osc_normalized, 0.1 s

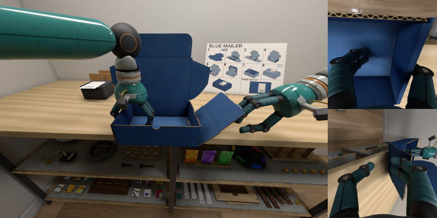R 443 -218 62, 2 78 -62, 2 62 79, 35, tips 0 -27 145, 12 26 146, -12 26 146. L 488 97 21, 1 4 -100, 4 100 5, 67, tips 0 44 146, 12 -40 146, -12 -40 146. Base. Head 0 30. Camera 198 0 247, 87 0 -50, 0 -100 0

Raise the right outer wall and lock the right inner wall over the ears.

[0.022, 0.092, 0.050, 0.082, 0.000, 0.000, 0.43, 0.000, 0.000, 0.000, 0.000, 0.000, 0.000, 0.000, 0.000, 0.000, 0.000, 0.000, 0.000, 0.000, 0.000, 0.000, -0.05, 0.000, 0.000, 0.000, 0.000, 0.000, 0.000, 0.000, 0.000, 0.000, 0.000, 0.000, 0.000, 0.000, 0.000]
